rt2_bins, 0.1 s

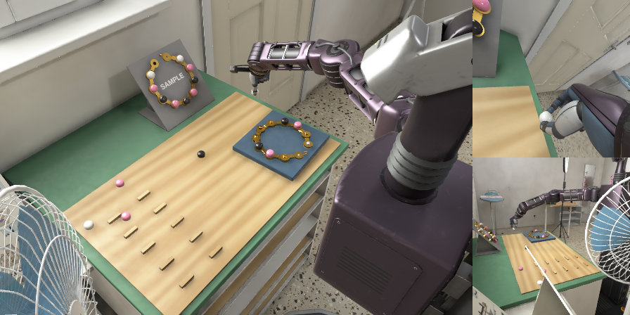R 628 -452 73, 0 0 -100, 60 -80 0, 8, tips 13 26 104, 13 55 105, 6 37 54, -8 33 49, -18 33 44. Base. Camera 18 368 793, 45 -54 -71, -77 -64 0

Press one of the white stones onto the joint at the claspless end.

0 128 128 128 128 128 128 255 128 128 128 128 128 128 128 128 128 128 128 128 128 128 128 128 141 128
